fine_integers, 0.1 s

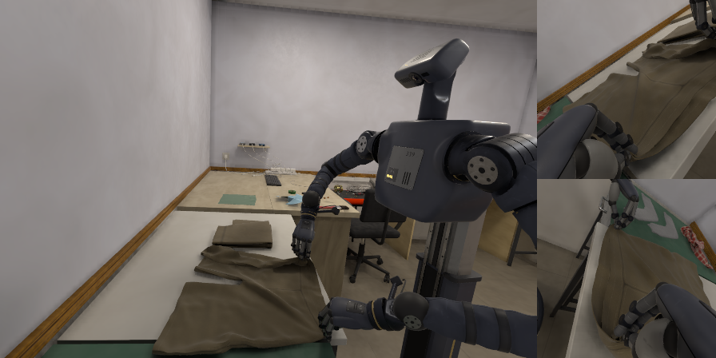R 315 -188 64, 0 0 -100, 49 87 0, 0, tips 9 50 120, 22 50 124, 3 60 127, -13 49 121, -27 51 109. L 348 116 29, 15 -34 -93, -81 50 -31, 0, tips 10 -51 120, 21 -55 126, 4 -59 128, -13 -47 122, -28 -49 109. Base. Camera 649 636 532, -20 -96 -20, -98 19 6
31490,-18815,6443,-7972,-30379,3,0,908,5045,11968,2200,5043,12412,251,5975,12697,-1253,4903,12141,-2723,5142,10892,34753,11634,2881,14406,-27021,5823,0,1031,-5131,11976,2095,-5546,12642,407,-5929,12806,-1256,-4720,12167,-2798,-4882,10938,0,0,0

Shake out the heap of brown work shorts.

31780,-19590,7039,-8341,-30355,-341,0,1892,7216,10705,1919,3648,11728,461,4512,12012,-1250,4926,12135,-2718,5197,10893,35111,11608,4200,14339,-26999,5766,0,1968,-7325,10725,1958,-3289,11611,466,-4322,11974,-1257,-4720,12170,-2795,-4928,10939,0,0,0
